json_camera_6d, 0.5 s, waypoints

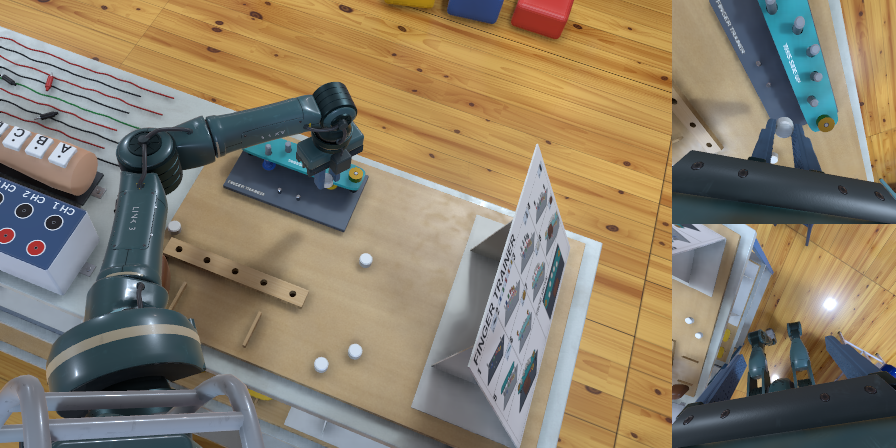R 115 392 812, -7 50 87, 31 83 -45, 110. L -16 -85 1313, -6 49 87, 84 -44 31, 23. Base. Camera 1217, 7 -50 -87
{"right": {"position": [0.115, 0.392, 0.812], "rotation": [0.948, -0.240, 0.211, 0.312, 0.835, -0.454], "gripper": 0.110}, "left": {"position": [-0.016, -0.085, 1.313], "rotation": [-0.533, -0.751, 0.389, 0.844, -0.438, 0.310], "gripper": 0.023}, "base": [0.000, 0.000, 0.000]}

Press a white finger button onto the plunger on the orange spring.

{"right": {"position": [0.115, 0.392, 0.812], "rotation": [0.948, -0.240, 0.211, 0.312, 0.835, -0.454], "gripper": 0.110}, "left": {"position": [-0.027, -0.161, 1.337], "rotation": [-0.533, -0.756, 0.380, 0.843, -0.436, 0.314], "gripper": 0.000}, "base": [0.000, 0.000, 0.000]}
